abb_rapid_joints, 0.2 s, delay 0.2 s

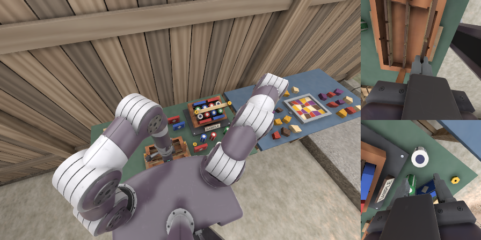R joints 54 56 19 82 0 22 -8, 312 -540 100, 0 0 -100, -72 -69 0, 57. L joints -50 23 46 109 6 2 -45, 230 -18 144, 0 0 -100, -100 0 0, 5. Torso joints 883. Base. Camera 6 -24 904, 50 -16 -85, -31 -95 0
T_ROB_R: MoveAbsJ [54.3,56.2,18.9,82.4,-0.3,22.1,-7.6], vmax, fine, tool0;
T_ROB_R: g_MoveTo 57.4;
T_ROB_L: MoveAbsJ [-50.4,23.0,46.2,109.0,5.9,2.0,-45.4], vmax, fine, tool0;
T_ROB_L: g_MoveTo 5.3;
Set_torso [882.9];
Set_base [0.0,0.0,0.0];

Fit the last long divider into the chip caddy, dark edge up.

T_ROB_R: MoveAbsJ [54.2,56.0,18.9,82.5,-0.3,22.2,-7.6], vmax, fine, tool0;
T_ROB_L: MoveAbsJ [-50.5,32.2,47.4,103.9,0.2,-3.8,-39.6], vmax, fine, tool0;
T_ROB_L: g_MoveTo 0.0;
Set_torso [881.9];
Set_base [-0.1,-0.1,0.0];
